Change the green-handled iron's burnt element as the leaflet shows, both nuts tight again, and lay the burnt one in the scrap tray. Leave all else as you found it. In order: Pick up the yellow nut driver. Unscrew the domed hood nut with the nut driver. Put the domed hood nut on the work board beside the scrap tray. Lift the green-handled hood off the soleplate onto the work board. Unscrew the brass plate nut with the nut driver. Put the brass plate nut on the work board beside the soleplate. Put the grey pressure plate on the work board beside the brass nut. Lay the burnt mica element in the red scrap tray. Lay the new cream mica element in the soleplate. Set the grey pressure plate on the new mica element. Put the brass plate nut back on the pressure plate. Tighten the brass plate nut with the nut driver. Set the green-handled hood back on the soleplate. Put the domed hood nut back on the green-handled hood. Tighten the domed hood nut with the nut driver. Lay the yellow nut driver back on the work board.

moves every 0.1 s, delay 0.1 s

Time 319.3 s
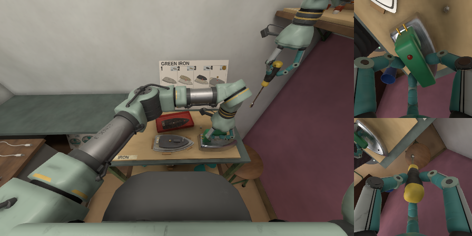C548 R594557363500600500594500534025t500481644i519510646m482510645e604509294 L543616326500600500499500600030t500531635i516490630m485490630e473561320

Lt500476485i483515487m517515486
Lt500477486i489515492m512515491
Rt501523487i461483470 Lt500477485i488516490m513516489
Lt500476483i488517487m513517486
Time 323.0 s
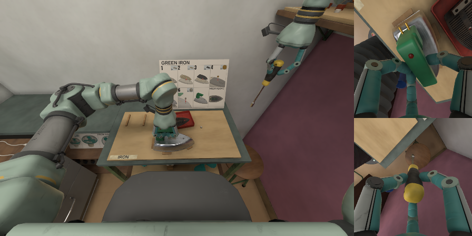C548 R594556363500600500594500534025t500481645i519510646m482510646e605508294 L486612325500600495502505600019t500533634i507493628m494493629e417562321

L499502499
L499501499
L499501499
hold
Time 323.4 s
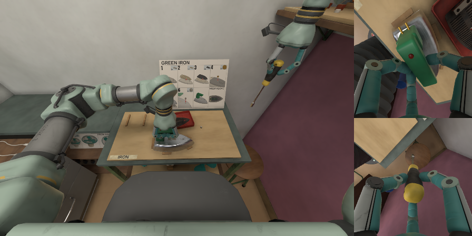C548 R594556363500600500594500534025t500481645i519510646m482510646e605508294 L486614325500600495502505600019t500533634i507493628m494493629e417563321

Rt501521489i461482469m536483474
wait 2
L499500499t500481490i497512494m504512493
Lt500495498i499503499m501503499
Rt501521489i462483470m536484474 Lt500501501i501500500m499500500
Lt500502503i502499500m498499500
Lt500503505i503498500m497498500
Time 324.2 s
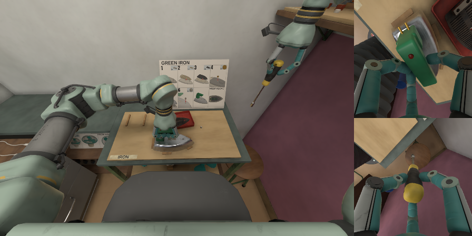C548 R594556363500600500594500534025t500481645i519510645m481510646e605508294 L486614325500600496502504600021t500534635i507492629m493492629e417563321

Lt500504507i507497501m493497501
Lt500508509i521490507m478490506
Lt500506506i520491508m479491507
Lt500501502
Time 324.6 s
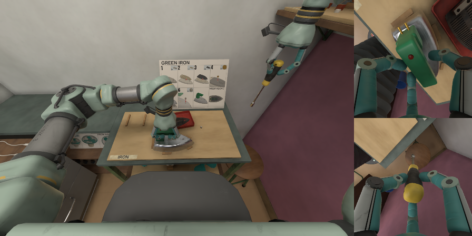C548 R594556363500600500594500534025t500481645i519510645m481510646e604508294 L486614325500600496502504600044t500542644i520486633m481486633e417563321

Lt500498498m493498503
Lt500496494i503499501
Lt500495493
L499495499t500496494
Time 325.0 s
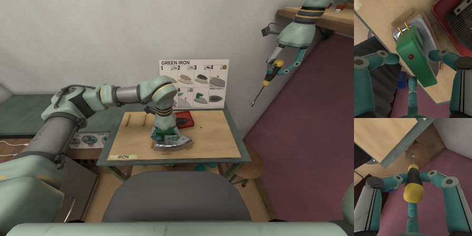C548 R594556363500600500594500534025t500481645i519510645m481510646e605508294 L486614325500600496502504600057t500539642i530482637m470482637e417563321

L499484499
L503473501500503500500t500496496i495503496m505503496
L514469507500513500500t500489495i490506495m510506495
L527473515500525499500i490506496
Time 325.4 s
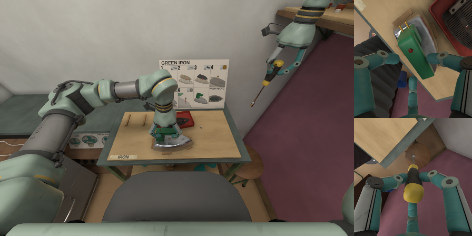C548 R594556363500600500594500534025t500481645i519510645m481510646e605508294 L487608326499600496505504600050t500534636i528483635m472484635e418559321

L539483522501537499500t500492498i492505499m508504499
L546492527501544499500m505503500
L550498529501548499500t500497500i496503500m504502500e554485506
L550499530501549498500t500495500i498502500
